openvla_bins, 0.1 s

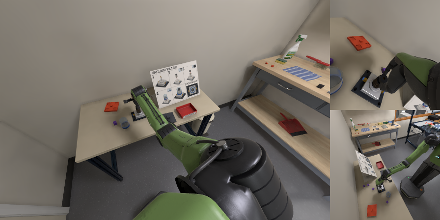R -202 -30 823, 0 67 74, -42 -68 60, 15, tips 14 26 124, 16 67 125, 7 44 71, -10 41 62. Head -38 48. Camera 1544, 0 -67 -74

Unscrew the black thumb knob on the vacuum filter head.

128 128 128 128 128 128 0 127 132 127 128 124 126 128 128 128 128 128 128 128 128
